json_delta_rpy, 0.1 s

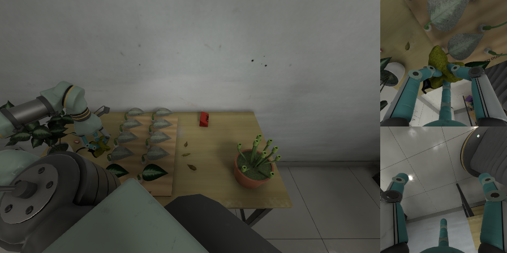R 252 -430 201, 0 0 -100, 17 99 0, 142, tips 0 -82 147, 71 41 147, -71 41 147. L 158 613 168, 0 0 -100, 64 -77 0, 10, tips 0 15 144, 4 -8 141, -15 0 143. Base. Head 40 46. Camera 83 52 703, 53 44 -72, 64 -77 0

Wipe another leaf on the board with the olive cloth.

{"left": {"position": {"x": 3.9, "y": -4.9, "z": -14.6}, "grip": 0.23}}
